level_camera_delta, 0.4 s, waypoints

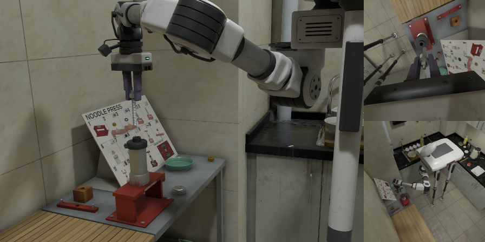R -143 155 991, -1 100 0, -85 -1 53, 21. Base. Camera 501, -1 23 97, 100 4 0

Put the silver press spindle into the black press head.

R500506500500500500490
